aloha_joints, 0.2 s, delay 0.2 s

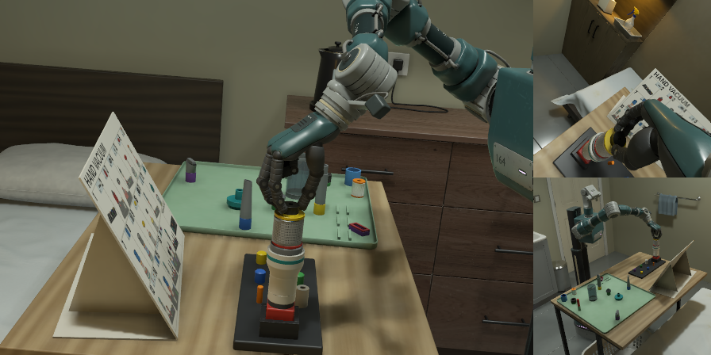R joints 123 -2 -116 83 89 -63 86, 571 168 236, 0 1 -100, 100 2 0, 19, tips 14 30 124, 24 62 126, 6 65 125, -10 41 57, -22 41 52. Torso joints 644. Base. Camera 880 1192 615, -24 -92 -31, -97 23 7
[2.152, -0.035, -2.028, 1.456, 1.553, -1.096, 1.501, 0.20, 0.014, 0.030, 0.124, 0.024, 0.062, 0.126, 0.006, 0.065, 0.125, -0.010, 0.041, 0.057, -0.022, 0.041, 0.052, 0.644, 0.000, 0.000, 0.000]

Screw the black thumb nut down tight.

[1.899, -0.269, -1.767, 1.004, 1.428, -1.838, 2.068, 0.04, 0.017, 0.047, 0.119, 0.022, 0.052, 0.123, 0.006, 0.055, 0.122, -0.010, 0.042, 0.056, -0.022, 0.042, 0.051, 0.644, 0.000, 0.000, 0.000]
